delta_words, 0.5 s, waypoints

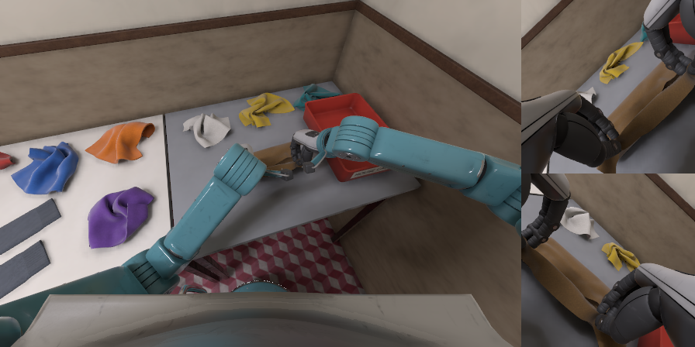R 110 470 348, -6 100 1, -37 -3 93, 1, tips 16 40 122, 21 55 124, 4 57 124. L -34 468 301, 4 100 5, 21 4 -98, 0, tips 16 -42 123, 21 -56 124, 4 -54 124. Base. Head 0 57. Camera 555, 0 84 54, 100 0 0

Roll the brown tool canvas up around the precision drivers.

R left 13 up 19 away 40 tipaway 0 close 1t500502499i500497499m500500500 L left 13 up 18 away 40 tipaway 1 open 1t500494498i500505498m500501500 B500500500
